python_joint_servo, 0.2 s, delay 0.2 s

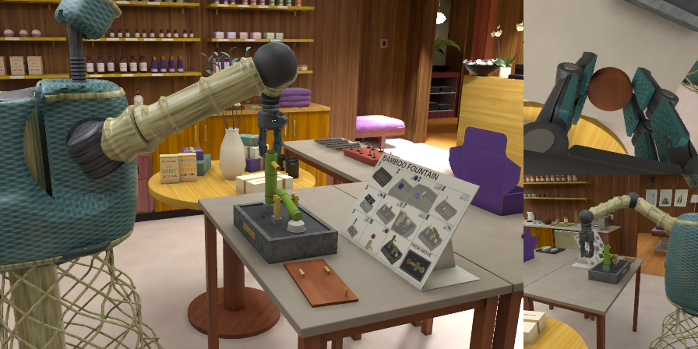R joints 119 25 69 104 114 77 -19, 684 22 228, 0 0 -100, -100 -1 0, 41. Torso joints 632. Base. Camera -35 -1578 606, 38 89 -26, 92 -39 0
arm.servo_j([2.081, 0.441, 1.196, 1.819, 1.993, 1.336, -0.339])
arm.gripper.move(0.041)
torso.move(0.632)
base.move(0.000, 0.000, 0.000)

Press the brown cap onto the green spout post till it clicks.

arm.servo_j([2.174, 0.602, 1.198, 1.929, 2.039, 1.408, -0.357])
arm.gripper.move(0.023)
